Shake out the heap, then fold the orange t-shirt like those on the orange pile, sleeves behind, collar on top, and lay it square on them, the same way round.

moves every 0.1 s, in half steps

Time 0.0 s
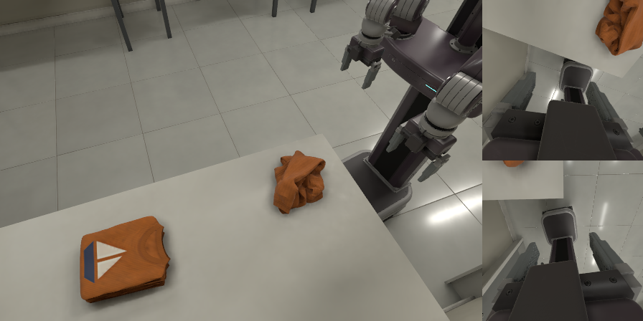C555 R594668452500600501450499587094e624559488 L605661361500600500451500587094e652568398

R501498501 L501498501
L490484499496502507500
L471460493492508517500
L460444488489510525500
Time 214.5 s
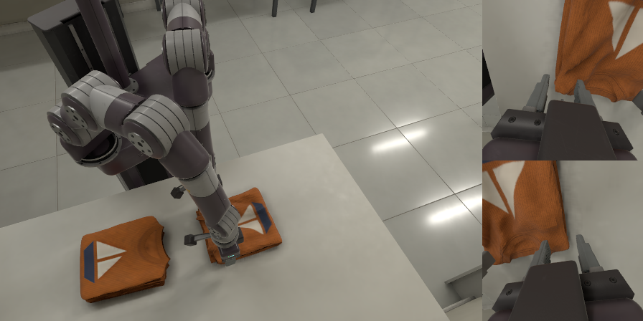C555 R489723323500600500534500406049e463600339 L474723364500600501534501406047e471598387

R496546507 L497542503
R497536506 L497536503
R499532501 L499532501
R499520501 L500518500
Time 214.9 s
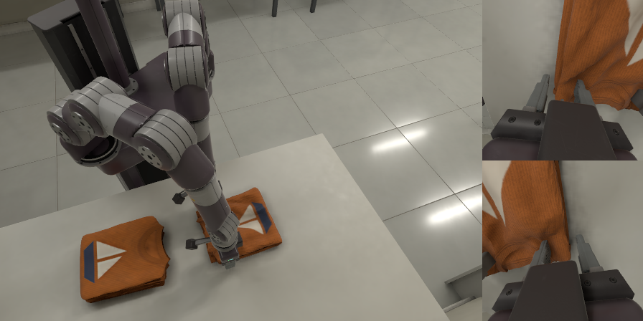C555 R489731324500600500534500406049e466608337 L474731365500600500534500406047e471606384

hold
L500498503500500500500
hold
L499500501
hold
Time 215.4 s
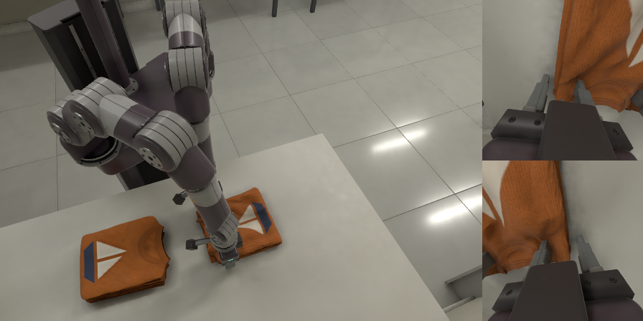C555 R489731324500600500534500406049e466609337 L474731365500600500534500406047e471606384

hold
R499502501 L500502503
hold
hold
R501500501 L499502501
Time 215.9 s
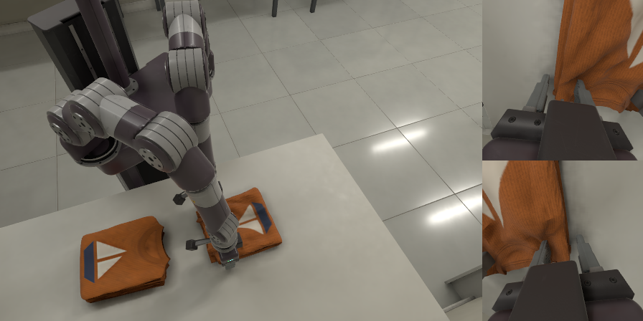C555 R489731324500600500534500406049e466609337 L474731365500600500534500406047e471607384

R500502503
R499502501
L500502503
R499502501
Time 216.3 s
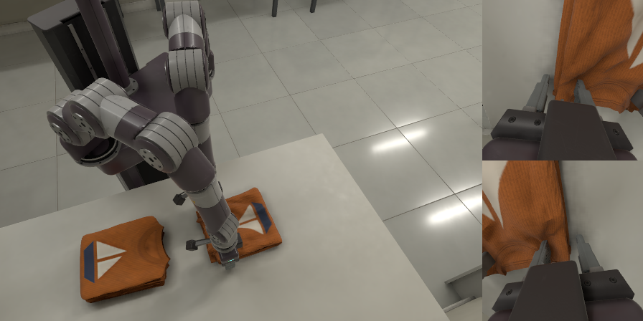C555 R489732324500600500534500406049e466609337 L474732365500600500534500406047e471607383

hold
L499502501
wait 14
R500504500506498503500 L503504503494500497500
R499504501512498505500 L501506501488500495500
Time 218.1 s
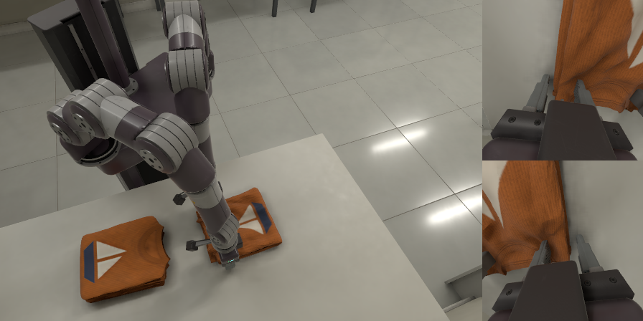C555 R489732324499600502535502406049e466610336 L474732365501600498534498406047e471607384

R499506501514500505500 L499506501486500495500
R500506503514500505500 L499506501486500495500
R499504504516500506500 L499504501486500495500
R499504501514500505500 L499504504487500494500
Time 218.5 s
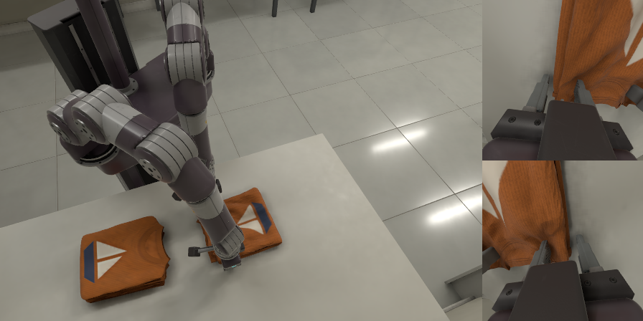C555 R489733324495599513534514407048e466613333 L474733364505599487533486407047e469610394

R500504500509500502500
L499504504497498500500
L499504501
L499504501500500500500
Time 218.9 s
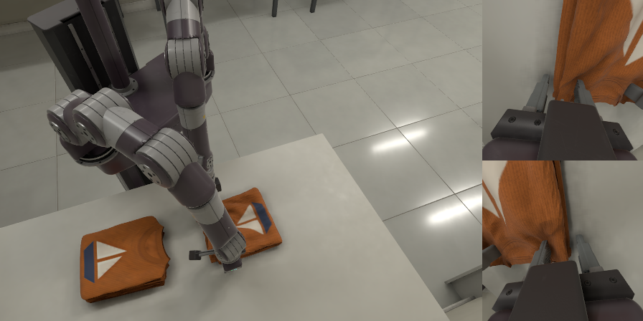C555 R489733324493598517534518408048e466615332 L474733365506598483534482408047e468611400

hold
hold
hold
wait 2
R499502504504500501493 L500504500496498499495
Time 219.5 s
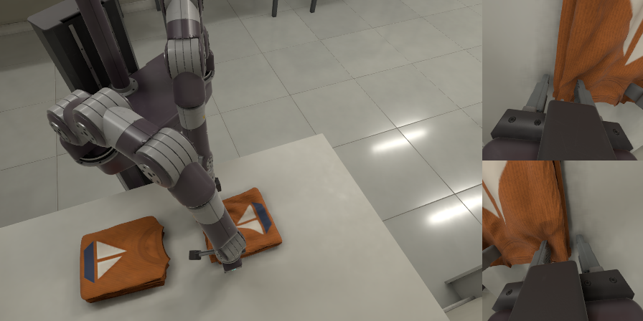C555 R489733324493598517534518408049e466615332 L474733364506598483533482407047e468611400

R497502506507500501487 L499504499494498497489
R496504507509500502500 L501506496491498498500e494516522
R497502506509500502490 L503504497490500496490
R497502506509500502490 L503504494493500496490
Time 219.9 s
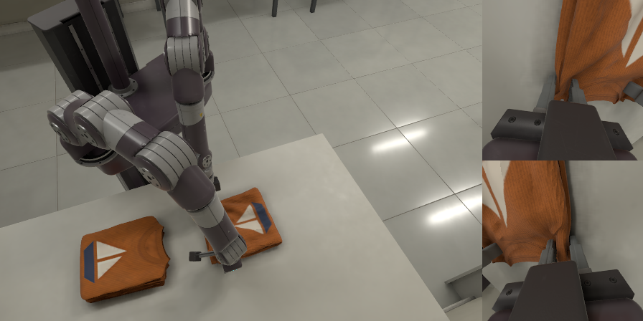C555 R488733325491597523534524409027e466616331 L474733364508597478534476409027e467614405

R499502504509500502496 L503504497496500496496
R497502503506500503500 L503504497496500499500
R497502503503500503490 L503504497497500500490
R499502504501500501490 L501502499499500499500
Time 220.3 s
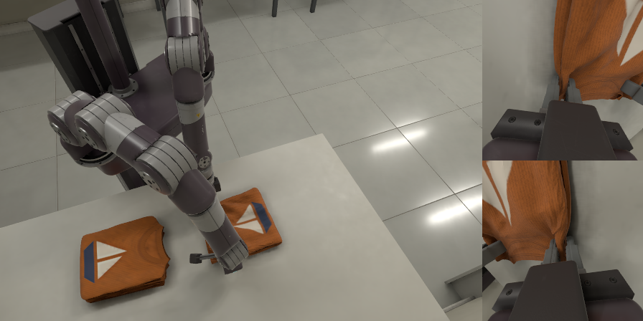C555 R488733326489596527533529410016e466618330 L474733363509596475533473410016e467614406

R497500506500500500492 L501502501499500499492e500500494
R497500506499500499492 L500502500500500500492e501500493
R496504504499500499495 L499504501503500500495e501502496
R497504503500500500495 Le500502497
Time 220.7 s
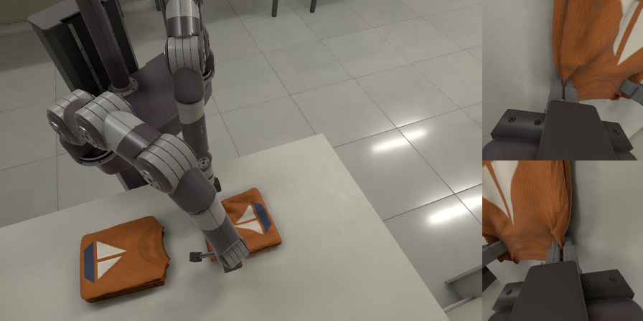C555 R488732326489596527533529410009e466617330 L475732362509596475533473410007e467614406

L500504503500500500500
hold
hold
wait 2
R499502501 L497502503
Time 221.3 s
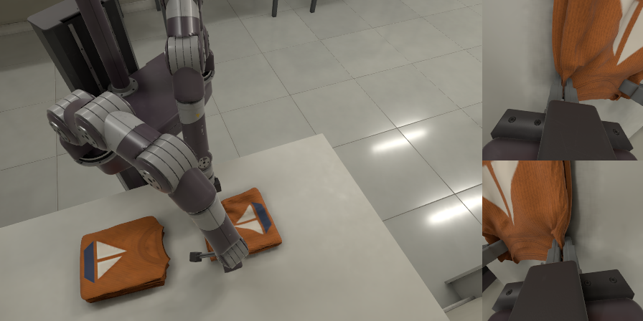C555 R488732327489596527533530410009e466617330 L475732362509596474533473410007e467614406

R499494501e500492500 L497494503e500492492
R499478501e500478500 L500478503e501476493
R499462501e500462500 L499462501e500462497
R499448501e499450499 L497450503e500450497
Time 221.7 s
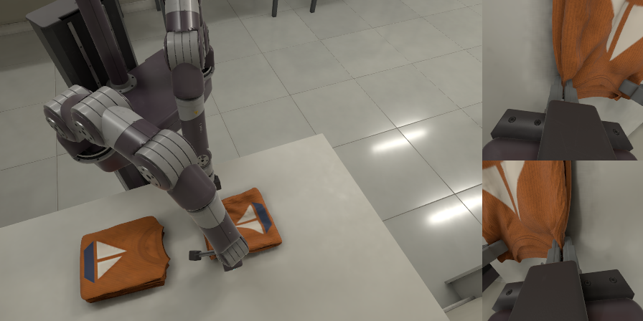C555 R488728326489596528533530410008e466612330 L475728362509596475533473410007e467609405

R499442501e499446499 L499444504e501446499
R499446501e499450499 L499448504e500450500
R499456501e500458500 L499454501e501456499
R499466501e501466499 L500464500e500466497
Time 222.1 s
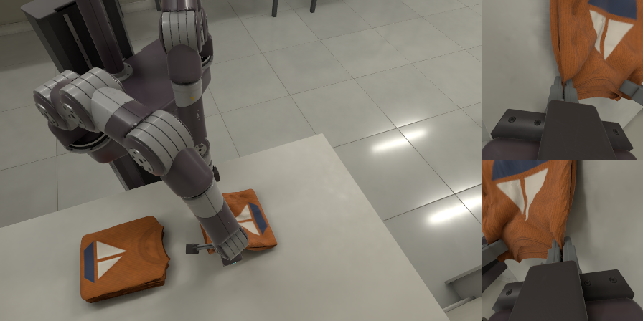C555 R488716327489596527533529410008e466601330 L475716362509596475533473410007e467597405

R499482501e501482499 L500482503e500482497
Le501496499
hold
L499498501
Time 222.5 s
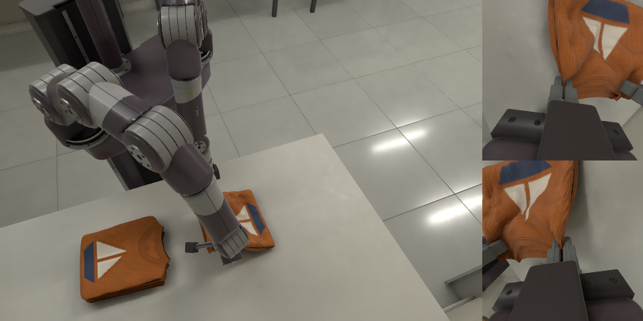C555 R488714326489596528533530410008e466599330 L475714362509596475533473409007e467595405

hold
hold
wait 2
R503488503497500497500 L503488503503498494500
R504478504493502496500 L504478504502496489500
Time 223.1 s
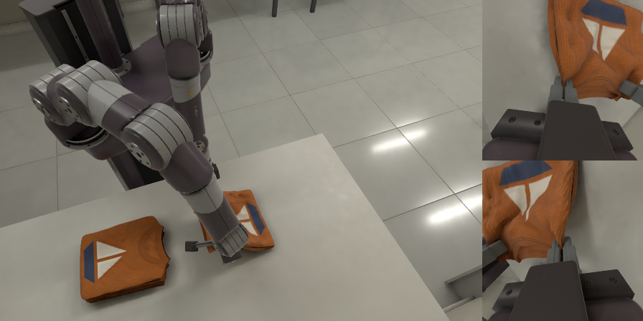C555 R488713327491596526533528410008e466597331 L475713362512596476533473409007e466594405

R506474505490502496500 L504474504504494490500
R506474505490500496500 L504476504507496490500
R504474504490498496500 L507476504508496491500
R506476503490500496500 L507476504510496495500
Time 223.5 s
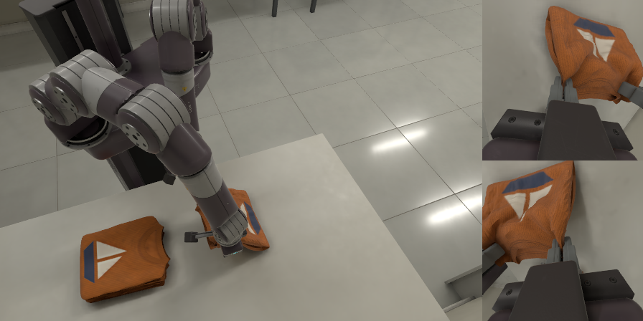C555 R489708327493598519534520408008e465591334 L477708363519596481534475409007e464590403

R506476503491500498500 L504476504510496498500e502474483
R506474503491500498500e499486507 L504476504511498499500e505476480
R506474505490500496500e497474516 L504476504511498502500e502484486
R506476505490500496500 L506476505512498505500
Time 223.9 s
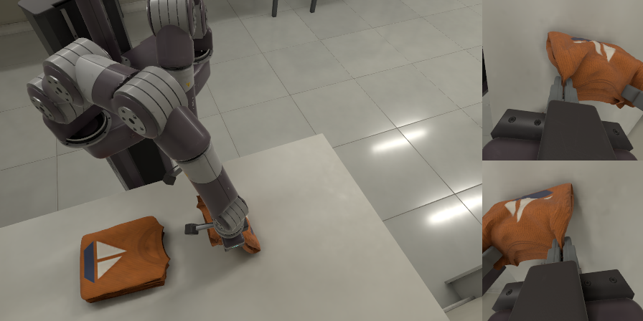C555 R491703328496599512534513407008e465585337 L478703363519598489536483408007e465584400

R506476505490500496500 L506476505512500508500
R506474503490500496500 L506476505512500511500
R506474503490500496500 L504476504511502512500
R504476504490500496500 L504476504508502515500
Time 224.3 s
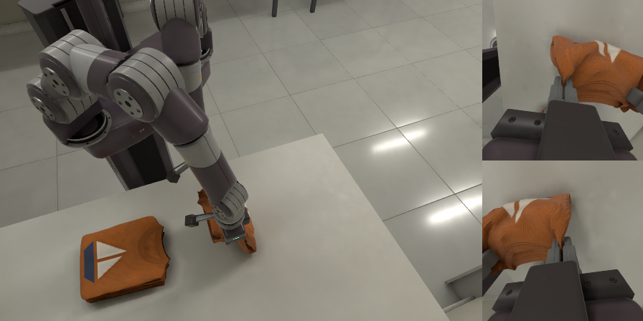C555 R492697328499600505534505406008e464579341 L479698363510599497536494407007e469578395

R504476504490500496500 L506476505507504517500
R506474505493500496500 L506474505505504518500
R507466504496500499500 L506468505
R509458505 L509460505502502504500
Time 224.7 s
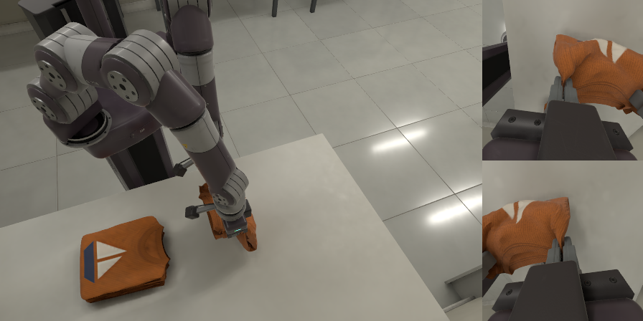C555 R494691328500600500534500406008e462574344 L481691364501600500535500406007e474572394

R507456507 L509456505
R509456505 L509456508
R509456505 L509456508
R510456507 L510456507
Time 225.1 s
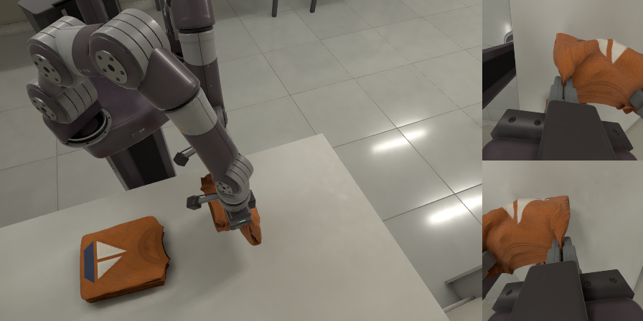C555 R496682329500600500534500406008e460568347 L483682365500600500534500406007e475565400

R512454505 L509456505
R509454505 L509456505
R509456505 L510456507
R509460505 L507460507
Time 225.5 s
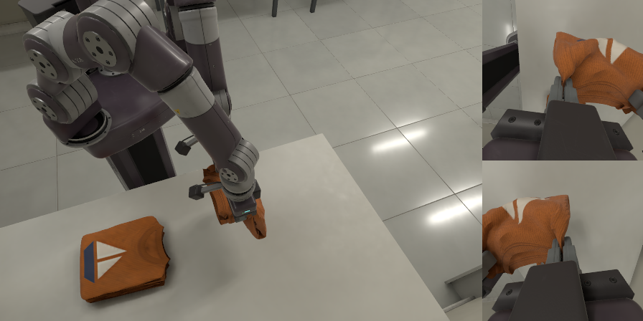C555 R499672330500600500534500406008e457563349 L486672366500600500534500406007e475559405

R504474504 L503476505
R501490501
hold
hold
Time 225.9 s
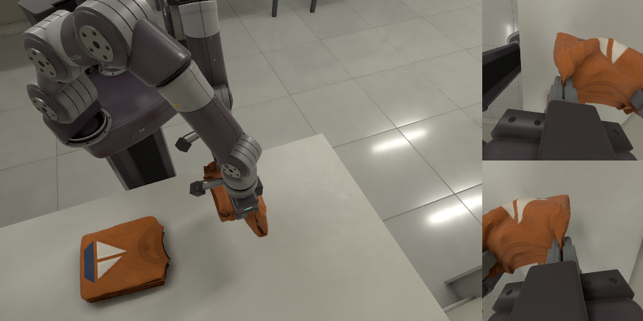C555 R499670330500600500534500406008e456561350 L486670366500600500534500406007e474557407

R499500501499500499500
hold
hold
hold
hold
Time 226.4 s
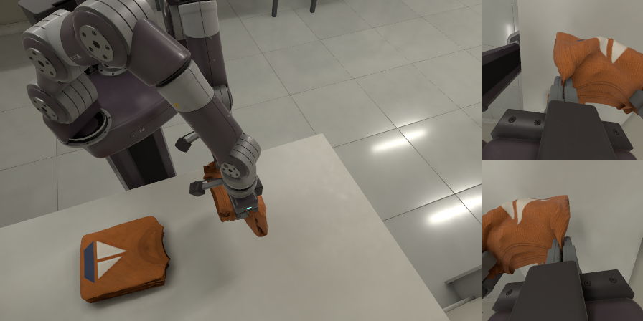C555 R499670330500600500534500406008e456561350 L486670366500600500534500406007e474557407

hold
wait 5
B500500498
B500500493
B500499484
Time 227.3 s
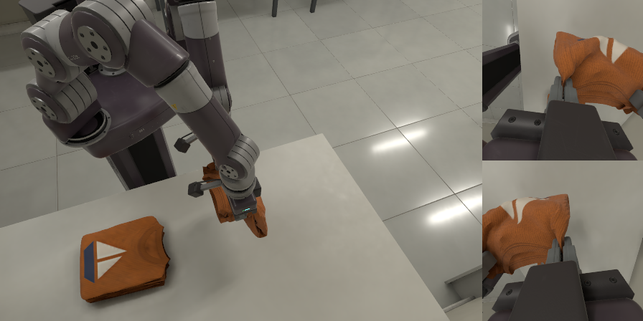C555 R498670329500600500533500406008e456561350 L485670365500600500533500406007e474557406

B500498475
B499498466
B499498458
B499498450
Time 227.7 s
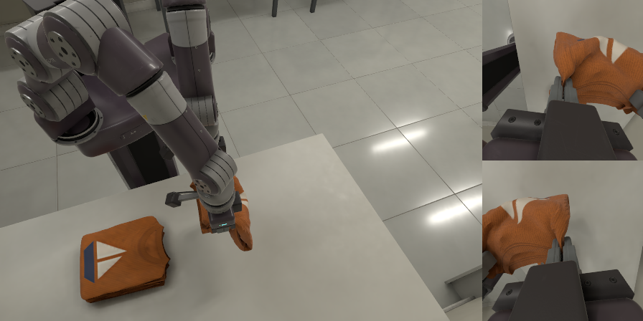C555 R486670321500600500522500402008e448561346 L478670358500600500522500403007e472557401

B500497444
B499497438
B499497432
B499497428
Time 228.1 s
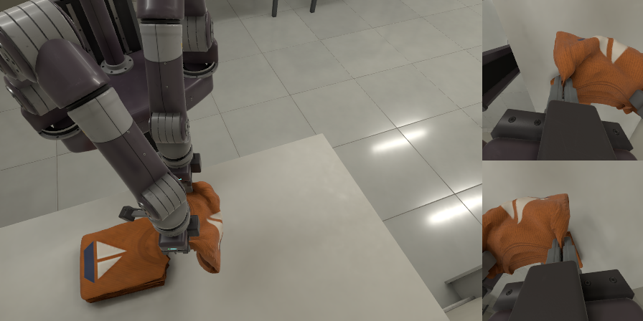C555 R464670309500600500503500400008e432561342 L463670347500600500503500400007e466557391

B499496424
B499496421
B499496419
B499496420
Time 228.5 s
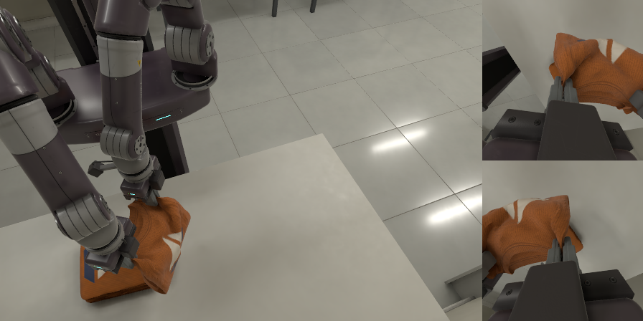C555 R435670301500600500479500402008e412561341 L443670338500600500479500402006e456557380

B499496419
B499496421
B499496423
B499496428
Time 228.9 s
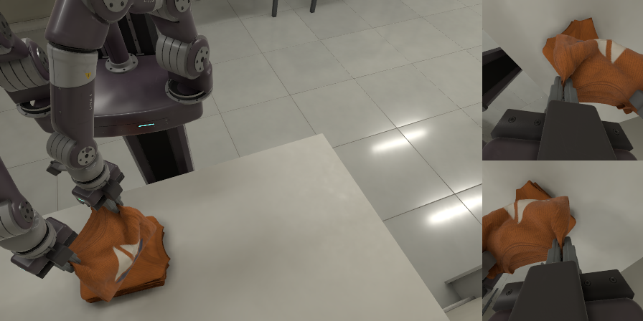C555 R404670301500600500456500410008e391561345 L421670335500600500456500410006e444557372

B499497432
B499497438
B499497442
B499497450
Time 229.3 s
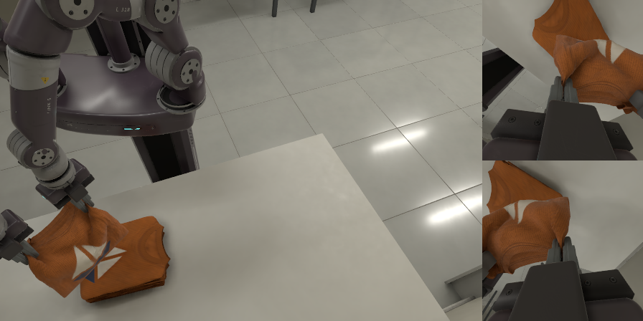C555 R381670305500600500440500420008e376561351 L404670336500600500440500420006e433557368

B499498457
B500498466
B500499474
B500499483
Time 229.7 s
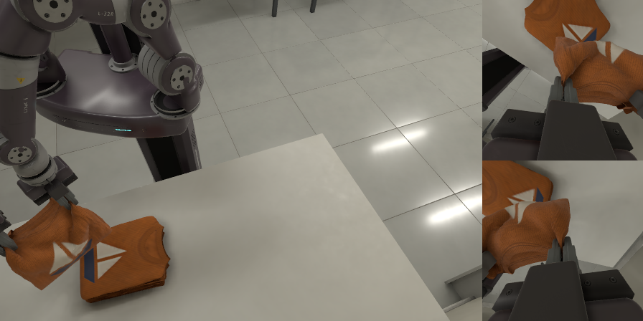C555 R369670309500600500432500426008e368561356 L395670337500600500433500426006e426557366

B500500492
hold
R501496501500502500500
hold
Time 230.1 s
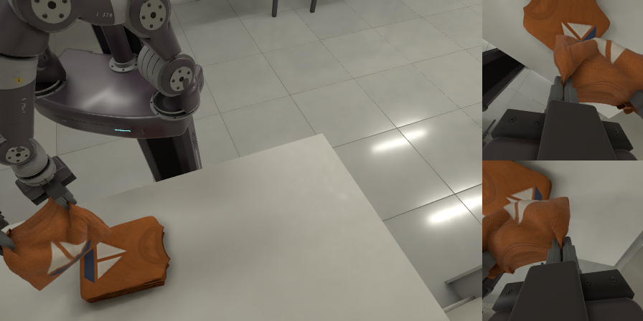C555 R369670310500600500432500427008e367561357 L394670337500600500432500427006e425557366

R500498503
hold
hold
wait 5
R503498505500510500500 L510498498500510500500
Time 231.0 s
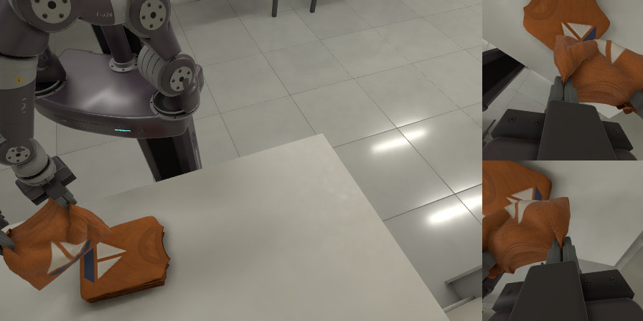C555 R369670310500600500431500427008e367561357 L394670337500600500432500427006e425557366

R506498511500518500500 L521498495500518500500
R506498514500520500500 L525498493500520500500
R506498514500520500500 L525498493500522500500
R505498512500522500500 L525498493500522500500
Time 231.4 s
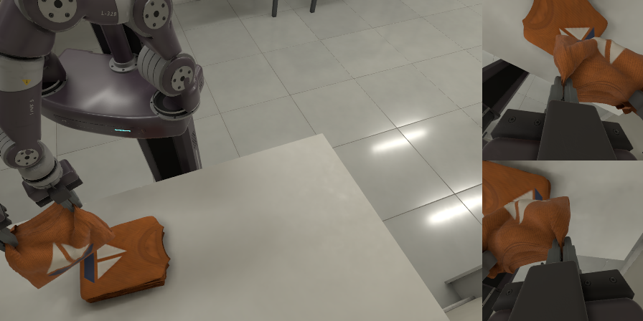C555 R370670312500600500422500438008e367560358 L399670335500600500422500437006e428557365

R505498512500522500500 L524498492500522500500
R508500515500522500500 L522500490499522499500
R509500516500522500500 L524500492499522499500
R509498516500522500500 L524498492500524500500
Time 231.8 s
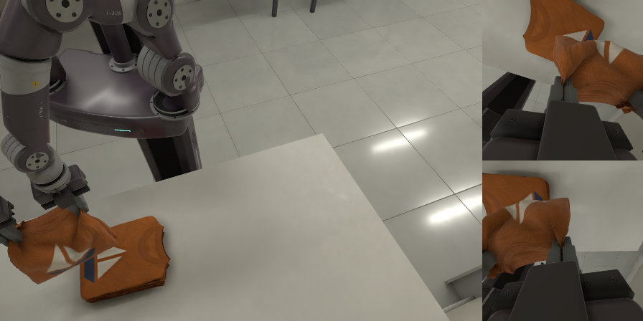C555 R371670315500600500413500451008e368559359 L404670333500600500413500451006e431556364

R509496516500524500500 L525498490500524500500
R509498516500522500500 L522498490499522499500
R509498516500522500500 L522498490499522499500
R509498516500524500500 L518498489501524499500
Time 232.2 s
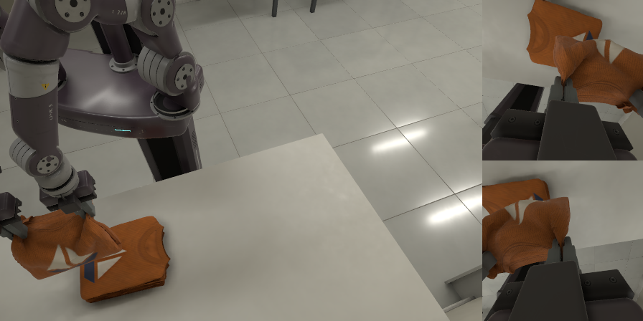C555 R373670318500600500406500467008e369558361 L409670330500600500406500467006e433556363

R509498516500524500500 L516498488501522499500
R509498516500522500500 L515498486499522499500
R508498518500522500500 L515498486499524499500
R507498517500524500500 L514498488500524500500
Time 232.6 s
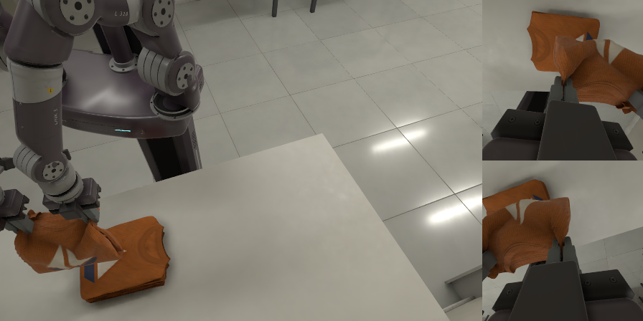C555 R375670321500600500402500482008e371557363 L412670327500600500402500482006e435556361

R507498517500524500500 L514498488500522500500
R509498516500522500500 L512498487499522499500
R512498516501522499500 L509498487499524499500
R511500518501522499500 L509498487500524500500
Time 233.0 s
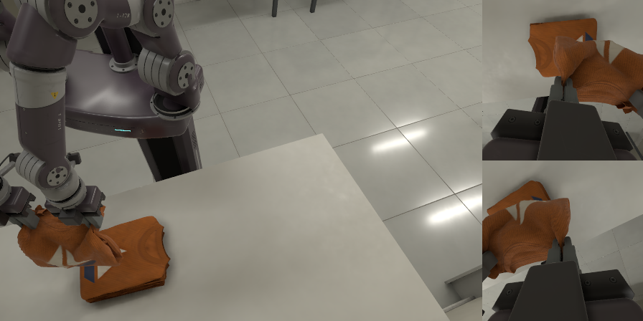C555 R377670324500600500400500502008e372556364 L415670324500600500400500502006e436556359

R511500518500524500500 L509498487500522500500
R511498515500524500500 L509498487499522499500
R511498515500522500500 L509498487499524499500
R511500515500522500500 L506500487500524500500
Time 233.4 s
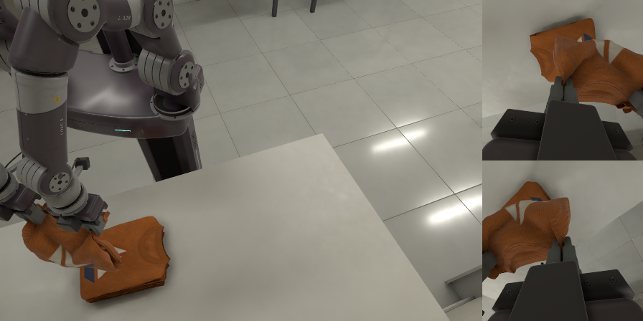C555 R379670328500600500402500519008e373555366 L417670320500600500402500519006e437557357

R512500514500524500500 L505502486500522500500
R513500512500524500500 L502500483500522500500
R513500512500522500500 L502500483499524499500
R512500514500522500500 L503500484497524500500
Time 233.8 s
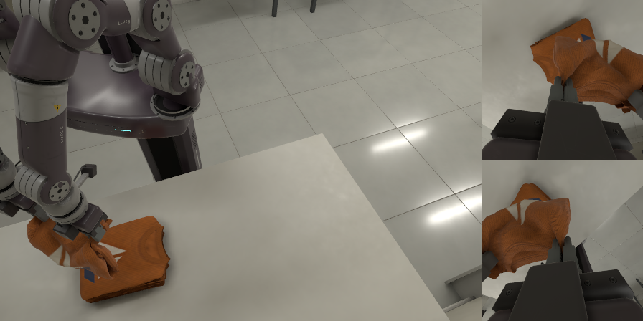C555 R382671330500600500406500534008e375554367 L417671317500600501406500534006e437558355

R512500514500524500500 L502500486499522501500
R513500512500524500500 L499500486500522500500
R513502509500522500500 L498500485500522500500
R513502509499522499500 L498502485499524499500
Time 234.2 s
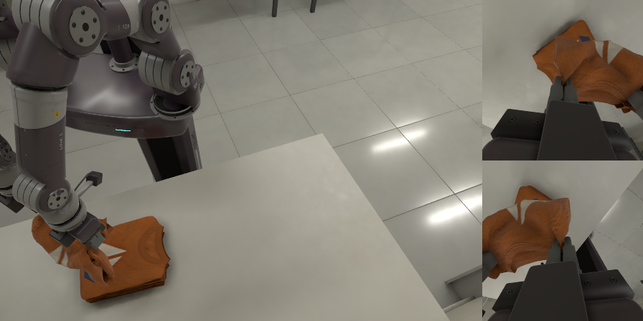C555 R385671332499600500413499550008e376554368 L417671313500600500413500549006e437560353

R515502511499522499500 L498502485499524499500
R515500511501524499500 L496500486500524500500
R515500511501524499500 L496500486499522501500
R515502511500524500500 L496502486499522501500
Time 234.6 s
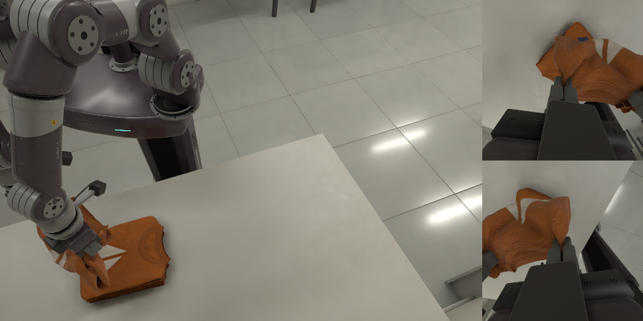C555 R388672334500600500425500566008e378554368 L416672309500600500424500566006e436562350

R515504508500522500500 L495504488500522500500
R515506508500522500500 L494504489499524499500
R516506509500522500500 L494504489499524499500
R516504509500524500500 L492504488500524500500
